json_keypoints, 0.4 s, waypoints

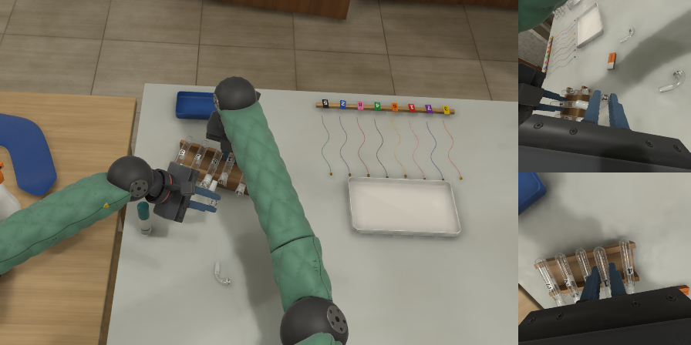R 1039 -388 66, 6 -2 -100, -39 -92 -1, 17. L 887 -329 102, 12 -77 -63, -71 38 -60, 16. Camera 85 -249 1254, 60 -13 -79, -12 -99 7
{"right": {"points": [1031.5, -386.0, 185.8, 1046.0, -371.5, 66.1, 1031.8, -405.2, 65.9]}, "left": {"points": [872.5, -236.7, 178.0, 874.6, -321.9, 91.6, 900.3, -335.5, 113.2]}}

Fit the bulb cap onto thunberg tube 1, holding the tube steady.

{"right": {"points": [1006.2, -375.0, 243.2, 1043.6, -353.9, 130.7, 1036.9, -372.3, 126.8]}, "left": {"points": [872.5, -236.7, 178.3, 880.4, -324.9, 96.7, 894.6, -332.4, 108.6]}}
